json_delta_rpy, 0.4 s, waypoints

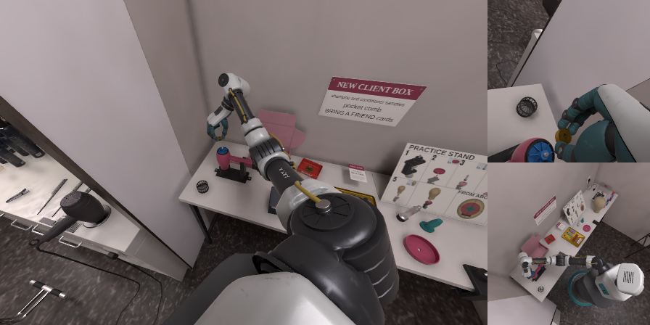R 544 -401 276, 0 1 -100, 37 93 1, 14, tips 15 31 124, 24 60 125, 6 60 125, -10 43 56, -22 42 51. Base. Head -45 47. Camera 49 -62 738, 48 -48 -73, -71 -71 0

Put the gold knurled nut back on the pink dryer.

{"arm": {"position": {"x": 12.2, "y": -14.2, "z": -42.8}, "rotation": {"roll": -0.5, "pitch": 0.0, "yaw": 4.3}, "grip": 0.00, "thumb": {"thumb_x": 0.9, "thumb_y": 10.6, "thumb_z": -2.9}, "index": {"index_x": -1.1, "index_y": -5.6, "index_z": -1.8}, "middle": {"middle_x": -0.5, "middle_y": -5.1, "middle_z": -1.9}, "ring": {"ring_x": -0.1, "ring_y": 0.2, "ring_z": -0.1}, "little": {"little_x": 0.7, "little_y": -0.8, "little_z": 0.7}}, "head": {"pan": 0.2, "tilt": -0.1}}
